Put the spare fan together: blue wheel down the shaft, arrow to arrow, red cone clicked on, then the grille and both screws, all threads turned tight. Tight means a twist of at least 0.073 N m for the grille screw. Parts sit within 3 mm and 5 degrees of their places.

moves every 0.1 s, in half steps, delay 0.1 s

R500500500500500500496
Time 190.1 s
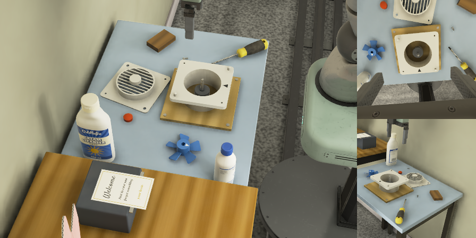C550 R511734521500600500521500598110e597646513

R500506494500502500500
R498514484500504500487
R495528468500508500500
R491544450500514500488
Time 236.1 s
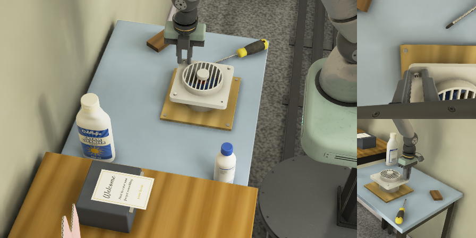C550 R506786539500600500600500499017e563660519

R500500500500394500500
R500500502500394500500
R500500500500392500500
R500500500498392500500
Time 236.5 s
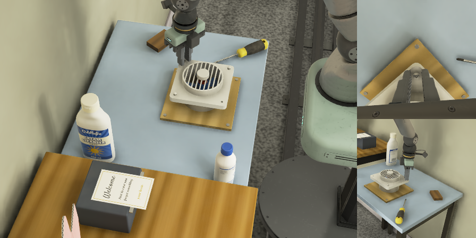C550 R506786539500600501569500572017e565660525

R500500500500394500500
R500500500500394500500
R500500498500392498500
R500500500500394500500e509506540
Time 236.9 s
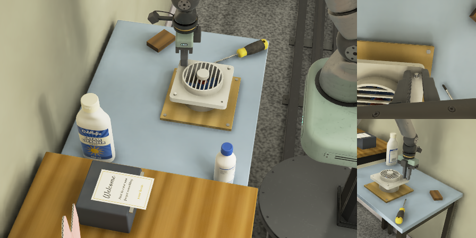C550 R506786539500600500483500599017e567661534

R500500500500394500500
R500500500500392500500
R500500500500394500500
R500500500500394500500
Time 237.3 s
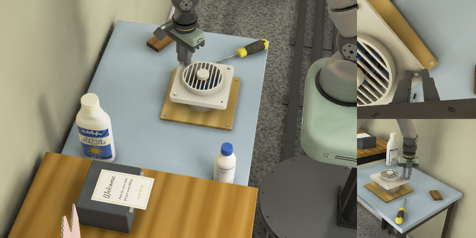C550 R506786539500600500423500564017e568662540

R500502500500394500500
R500502500500392500500
R502500500500392500500
R500500500500396500500
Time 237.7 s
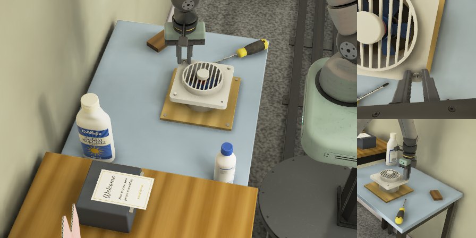C550 R506786539500600500401500487017e570664548

R500500500500408500500
R500500500500430500483
R500500500500488500500
R500500500500548500500
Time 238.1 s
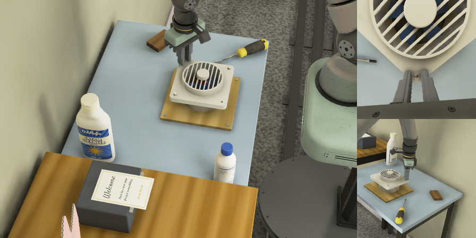C550 R506786539500600500422500437008e572667554

R500500500500586500500
R500500500500604500500
R500500500500610500500
R500500500500608500500
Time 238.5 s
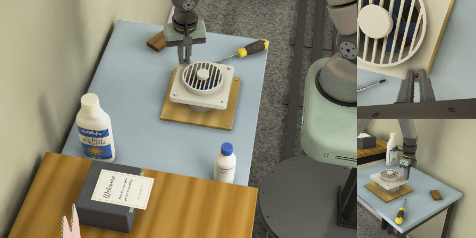C550 R506786539500600500400500495008e570665549

R500500500500608500500
R500500500500610500500e491492470
R500500500500610500500
R500500500500608500500
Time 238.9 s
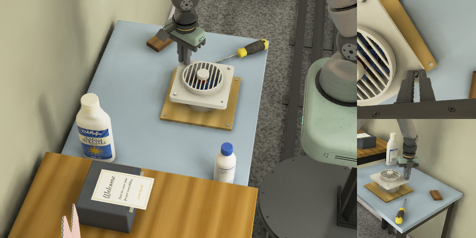C550 R506786539500600500429500571008e569662541

R500500500500608500500
R500500500500608500500
R500500500500608500500
R500500500500610500500
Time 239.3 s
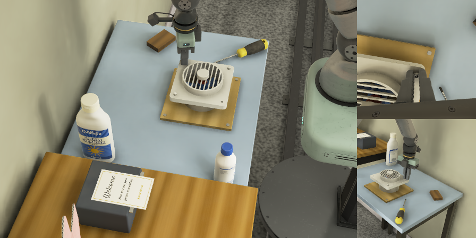C550 R506786539500600500505500600008e567661533

R500500500500610500500
R500500500500608500500
R500500500500608500500
R500500500500608500500
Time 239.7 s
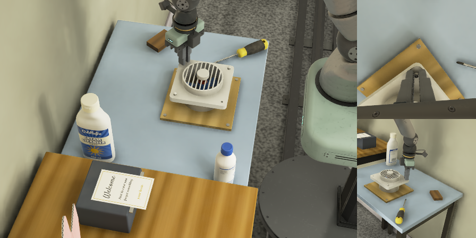C550 R506786539500600500577500564008e565660526

R500500500500608500500
R500500500500610500500
R500500500500610500500
R500500500500608500500e492504474
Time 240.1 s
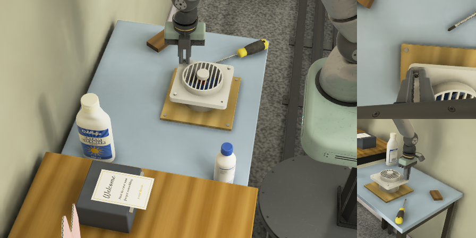C550 R506786539500600500599500485008e563660519

R500500500500608500500
R500500500500610500500
R500500500500608500500
R500500500500608500500
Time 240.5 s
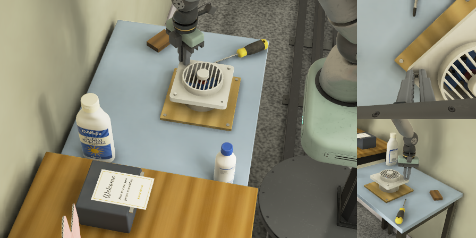C550 R506786539500600500556500417008e561661512

R500500500500608500500
R500500500500606500500
R500500500500596500500
R500500500500578500500e487514462
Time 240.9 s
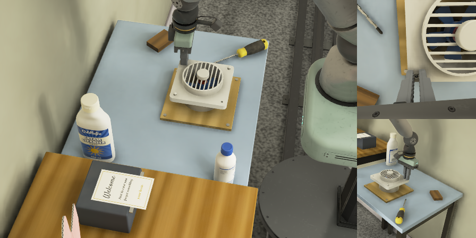C550 R506786539500600500478500402008e559663504

R500500500500544500500
hold
hold
R500500500500468500510e498504490
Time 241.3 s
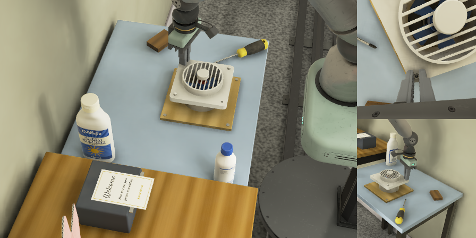C550 R506786539500600500452500412008e557665499

R500498500500434500508
R500498500502410500500
R500500502502398500500
R500502500500394500500
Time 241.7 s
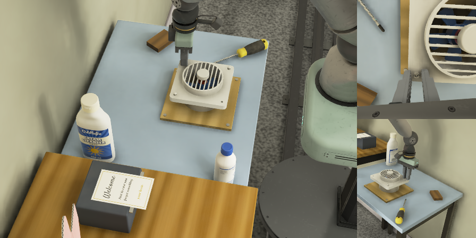C550 R506786539500600500503500400016e558664500

R500500500500392500500
R500498500500392500500
R500500500500392500500
R500500502500392500500
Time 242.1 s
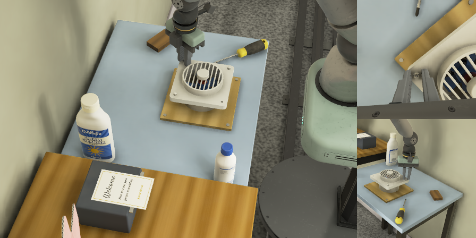C550 R506786539500600500575500434016e560662508

R502500500500392498500
R500500500500392498500
R498500500500392500500
R500500500500392500500
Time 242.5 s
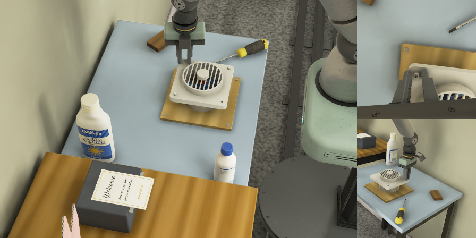C550 R506786539500600500599500511016e562661515

R500500500498392500500
R500500500498394500500
R500500500500392500500
R500500498500392500500
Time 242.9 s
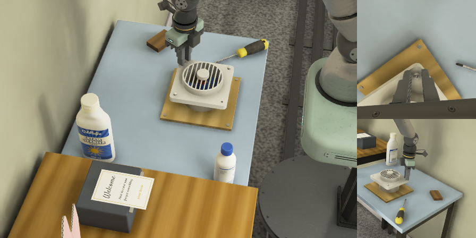C550 R506786539500600500559500580016e564660523

R500500500500392500500
R500500500500392500500
R500500500500392500500
R500500500500392500500
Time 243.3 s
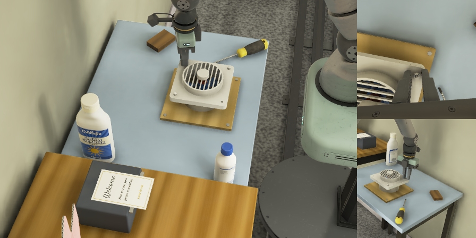C550 R506786539500600500481500598016e566660529

R500500500500392500500
R500500500500392500500
R500502500500394500500
R502502500500392500500
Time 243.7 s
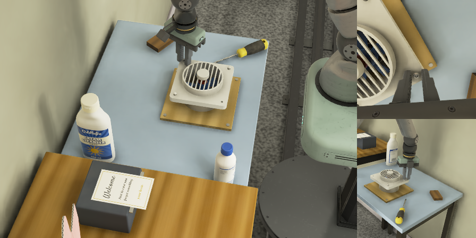C550 R506786539500600500410500543016e568662538

R502500500500392500500
R500500500500392500500
R500500500500396500500
R500500500500406500500
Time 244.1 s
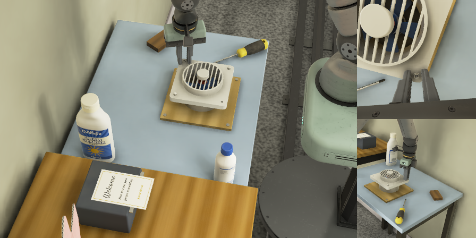C550 R506786539500600500407500464016e570664546

R500500500500428500484
R500500500500488500500
R500500500500550500500
R500500500500588500500
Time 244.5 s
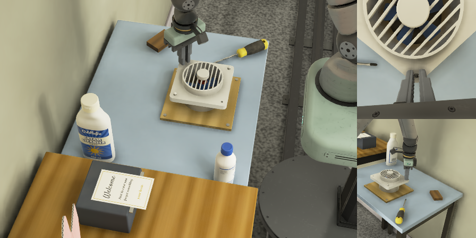C550 R506786539500600500416500446008e570665548

R500500500500604500500
R500500500500608500500
R500500500500608500500
R500500500500608500500
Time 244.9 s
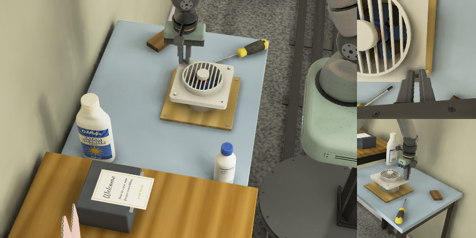C550 R506786539500600500405500531008e568662539

R500500500500610500500
R500500500500610500500
R500500500500608500500
R500500500500608500500
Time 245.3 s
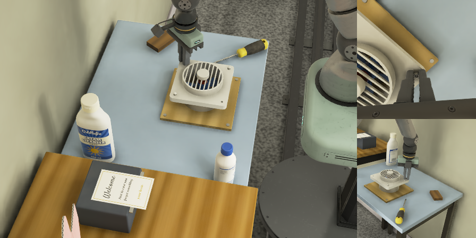C550 R506786539500600500450500587008e567661534

R500500500500608498500
R500500500500608498500
R500500500500608500500
R500500500500610500500
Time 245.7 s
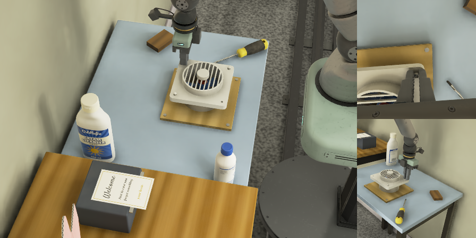C550 R506786539500600500530500595008e565660526

R500500500500610500500e494500474
R500500500500608500500
R500500500500608500500
R500500500500608500500
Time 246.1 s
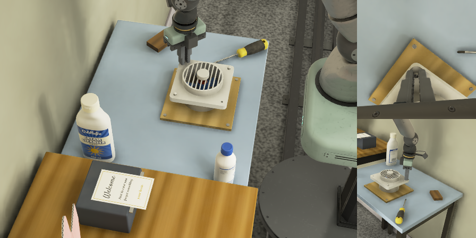C550 R506786539500600500591500542008e563660520

R500500500500610500500
R500500500500610500500
R500500500500608500500
R500500500500608500500
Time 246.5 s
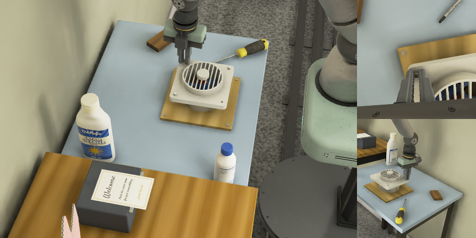C550 R506786539500600500592500460008e561661513

R500500500500608498500
R500500500500608498500
R500500500502610500500
R500500500502610500500
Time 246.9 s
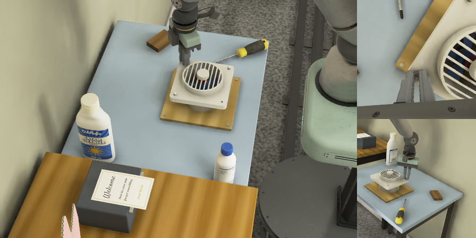C550 R506786539500600499533499405008e559663505

R500500500500606500500
R500500500500594500500
R500500500500578500500
R500500500502544500500
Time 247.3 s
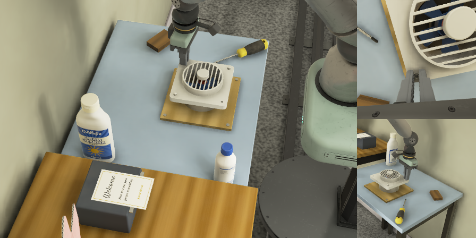C550 R506786539500600500459500409008e557666497

R500500500502514500500
R500500500500502500500
hold
R500500500500494500510
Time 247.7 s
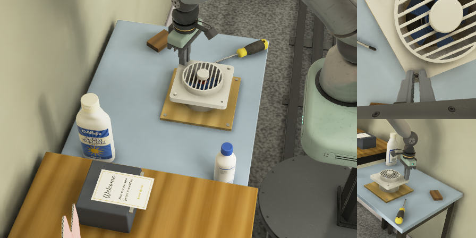C550 R506786539500600500447500415008e556667495

R500500500500468500508
R500498500500438500500
R500498500500414500500
R500500500500398500500
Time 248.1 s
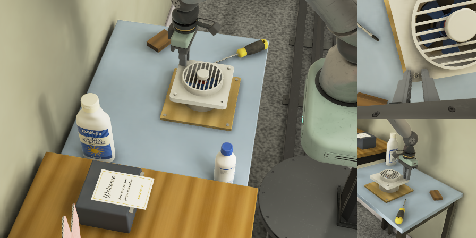C550 R506786539500600500477500403016e557665497

R500500502500392500500
R500500502500392500500
R500500500500394500500
R500500500500394500500
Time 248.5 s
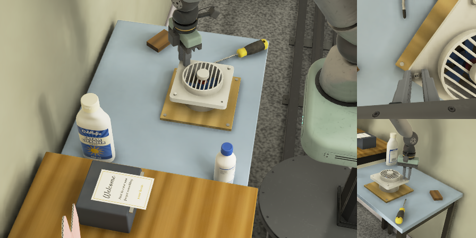C550 R506786539500600500556500417016e559663505

R500500500500394500500
R500500500500392500500
R500500500500392498500
R500500500500394498500
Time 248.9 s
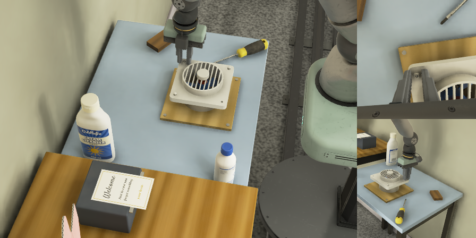C550 R506786539500600500599500484016e561661513

R500500500500394500500
R500500500498392500500
R500500500500392500500
R500500500500394500500
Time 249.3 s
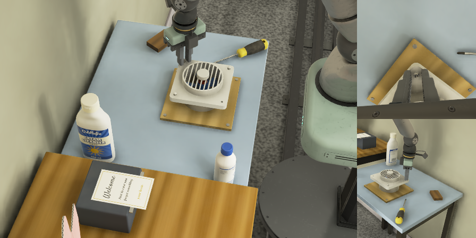C550 R506786539500600500579500561016e563660520

R500500498500394500500
R500500500500392500500
R500500500500392500500
R500500500500394500500
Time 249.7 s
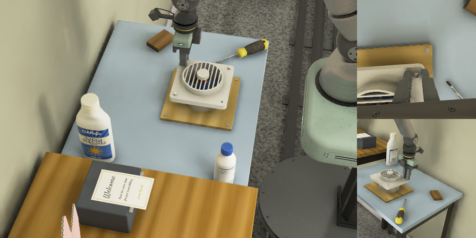C550 R506786539500600500499500600016e566660528

R500500500500394500500
R502500500500394498500
R500500500500392500500
R498500500500392500500
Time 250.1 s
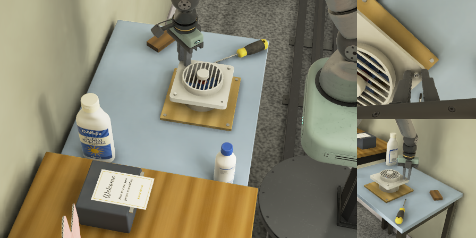C550 R506786539500600500433500575016e567661533

R500500500500394500500
R500502500500394500500
R502500500500392500500
R500500500500392500500
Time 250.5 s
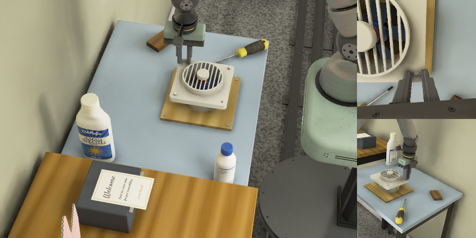C550 R506786539500600500400500492016e569663542

R500500500500394500500
R500500500500396500500
R500500500500406500500
R500502500500424500484
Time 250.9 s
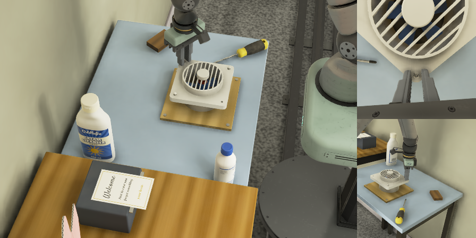C550 R506786539500600500429500430016e570665548

R500500500500456500500
hold
hold
hold
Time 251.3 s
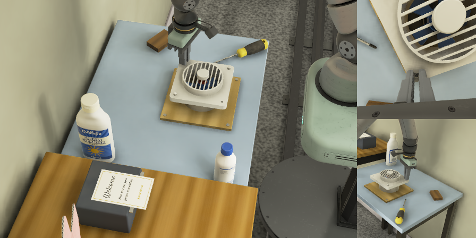C550 R506786539500600500451500413008e571666552

hold
R500502500500532500500
R500502500500566500500
R500502500500588500500
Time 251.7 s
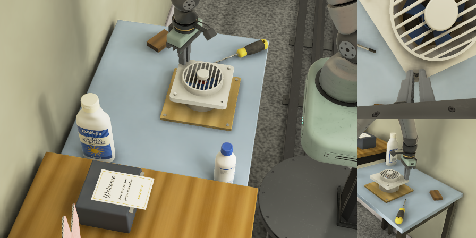C550 R506786539500600500437500423008e571666551

R500502500500600500500
R500502500500606500500
R500502500500608500500
R500502500500608500500
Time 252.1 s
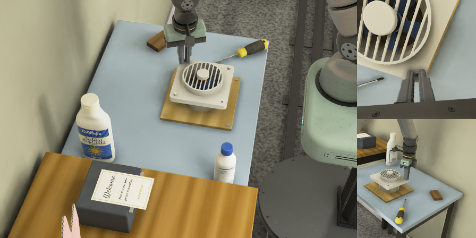C550 R506786539500600500400500498008e569662542

R500502500500608500500
R500502500500608500500
R500502500500608500500
R500502500500606500500
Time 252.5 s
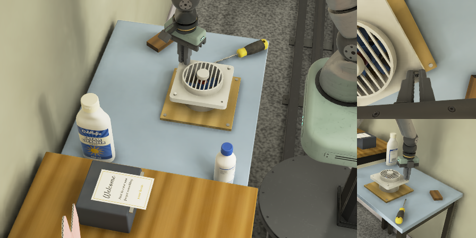C550 R506786539500600500424500565008e568661536

R498502500500606500500
R498502500500608500500
R498502500500608500500
R498502500500606500500
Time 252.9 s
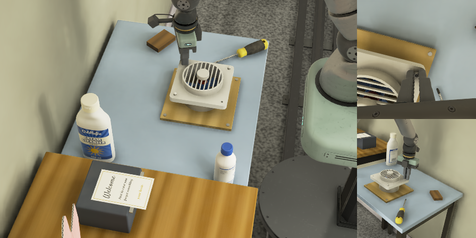C550 R506786539500600500496500600008e566660529

R498502500500606500500
R500502500500608500500
R500502500500608500500
R500502502500608500500
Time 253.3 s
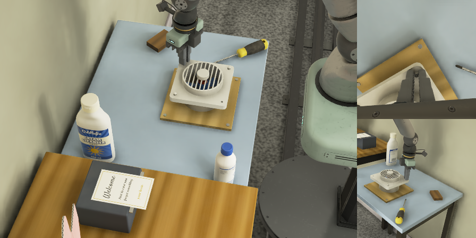C550 R506786539500600500570500571008e564660522

R500502502500606500500
R500502502500594500500
R500502500502576500500
R500500502502544500500
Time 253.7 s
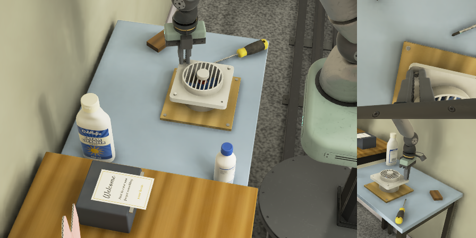C550 R506786539500600500600500504008e562661515

R500500502500514500500
hold
hold
R500502502500530500500
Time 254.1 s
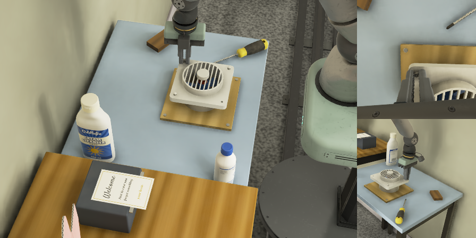C550 R506786539500600500600500491008e562661513

R500502502500566500500
R500502502502588498500
R500502500502598498500
R500502500500594500500
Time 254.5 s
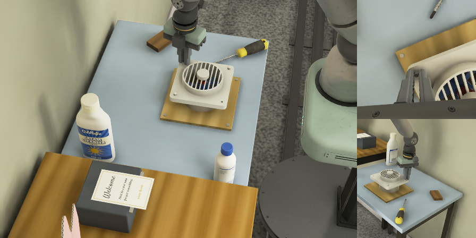C550 R506786539500600500582500443008e560662509

R500500500500578500500
R500500500500544500500
R500500500500514500500
hold
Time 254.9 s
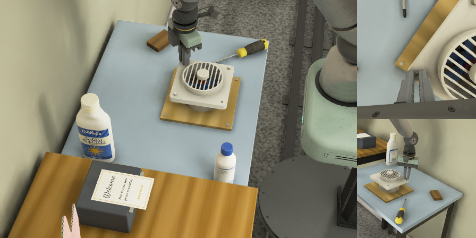C550 R506786539500600500547500412008e559663504

hold
R502500500500532500500
R502500500500566500500
R502500500500588500500
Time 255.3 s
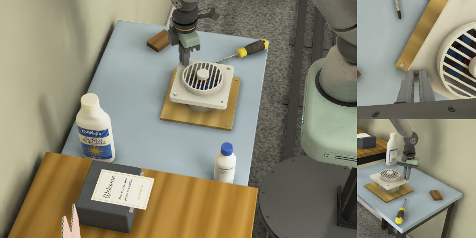C550 R506786539500600500532500405008e559663503

R502500500500600500500
R500500500500594498500
R500500500500578498500
R500500500502546500500
